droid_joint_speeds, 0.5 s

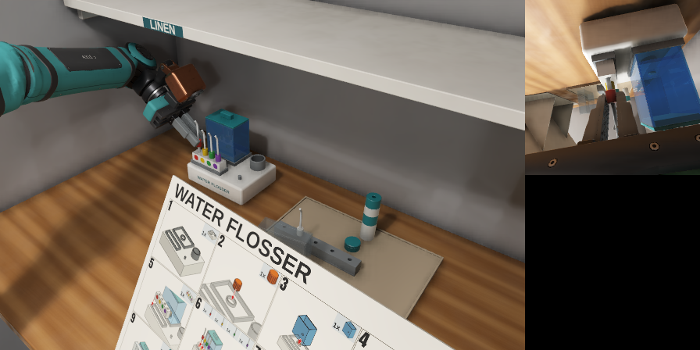R joints -23 7 100 -50 95 115, 680 82 971, 5 -81 -59, 100 7 -1, 12. Camera 92 -566 1456, 65 51 -56, 62 -79 0

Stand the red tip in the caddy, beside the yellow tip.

[0.00, 0.01, 0.03, 0.00, -0.03, 0.03, 0.92]
